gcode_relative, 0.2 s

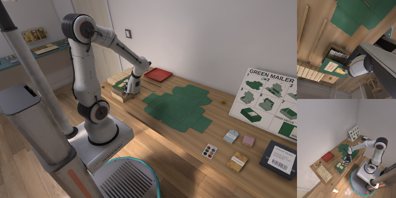R 433 216 116, 2 94 -35, -16 -35 -92, 0, tips 22 59 176, 24 75 178, 9 64 89, -14 61 80, -31 60 72. Base. Camera -175 -634 749, 55 58 -60, 67 -74 -10

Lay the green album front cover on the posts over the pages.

G91 G1 X1.2 Y-0.1 Z-1.4 A0.0 B0.0 C0.0 S0.2
